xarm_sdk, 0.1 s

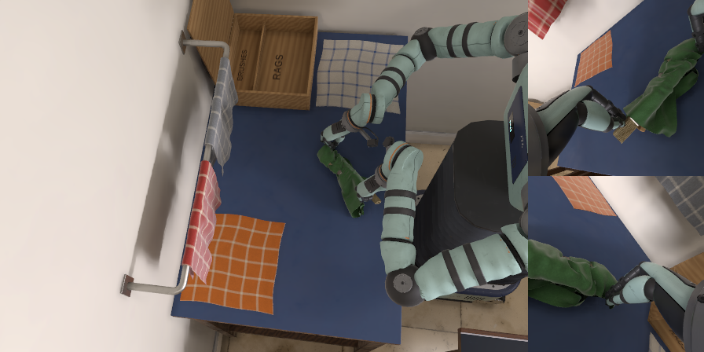R 514 -83 45, 0 0 -100, 98 18 0, 0, tips 10 32 106, 18 39 104, 3 44 107. L 405 82 102, -18 -10 -98, -85 -48 21, 0, tips 11 -36 104, 17 -42 105, 3 -41 106. Base. Camera 519 560 1364, 13 -37 -92, -99 -12 -9
right.set_servo_cartesian([513.8, -82.6, 45.1, -179.8, 0.0, 100.1])
right.set_gripper_position(0)
right.move_thumb(9.9, 32.4, 106.0)
right.move_index(18.0, 39.0, 104.4)
right.move_middle(2.7, 44.0, 106.9)
left.set_servo_cartesian([405.0, 81.7, 102.0, 168.0, 0.1, -60.3])
left.set_gripper_position(0)
left.move_thumb(11.1, -36.5, 104.4)
left.move_index(17.4, -41.8, 105.4)
left.move_middle(3.5, -41.1, 105.5)
base.move(0.0, 0.0, 0.0)

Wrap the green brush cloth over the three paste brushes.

right.set_servo_cartesian([513.8, -82.7, 45.3, -179.7, 0.0, 100.1])
right.move_thumb(13.4, 46.5, 102.9)
right.move_index(17.1, 34.7, 103.4)
right.move_middle(3.4, 38.8, 104.7)
left.set_servo_cartesian([405.0, 81.7, 101.9, 168.0, 0.0, -60.3])
left.move_thumb(13.0, -39.8, 103.4)
left.move_index(17.2, -39.3, 104.1)
left.move_middle(3.5, -40.6, 104.5)
base.move(-0.1, -0.2, 0.0)
